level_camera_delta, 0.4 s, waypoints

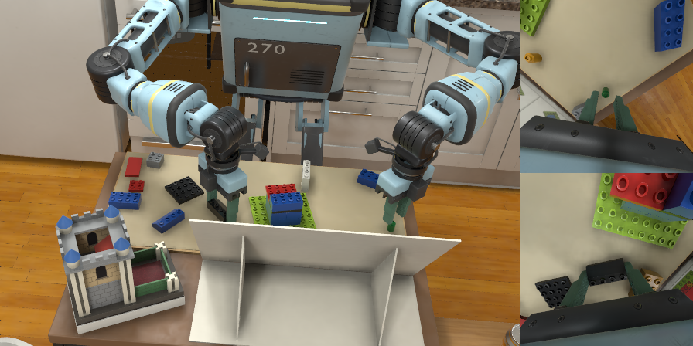R -34 929 958, -1 100 0, 60 0 -80, 62. L 328 900 930, -1 100 1, 81 0 59, 29. Base. Camera 956, 3 65 76, 100 -5 0

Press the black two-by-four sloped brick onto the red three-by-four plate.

R512463510500481500490 B500500500
